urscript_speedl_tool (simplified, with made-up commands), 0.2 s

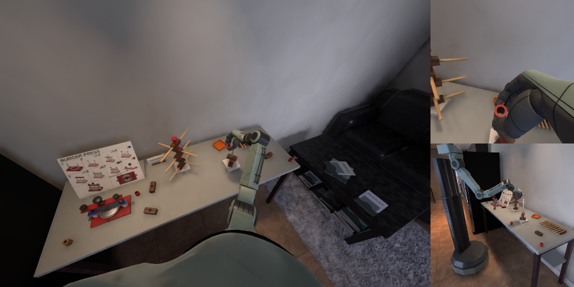R 88 663 622, -38 92 7, -16 -14 98, 21, tips 19 35 148, 31 74 150, 8 75 150, -14 52 67. Base. Head 23 46. Camera 968, 0 72 70, 100 0 0

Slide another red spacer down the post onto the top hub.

speedl(in_tool([-0.064, 0.167, -0.180, 0.00, 0.12, 0.50]), a=5)
rq_move(242)
set_thumb([0.000, 0.000, 0.000])
set_index([0.000, 0.000, 0.000])
set_middle([0.000, 0.000, 0.000])
set_ring([0.000, 0.000, 0.000])
set_base([0.000, 0.000, 0.00])
set_head([0.00, 0.00])
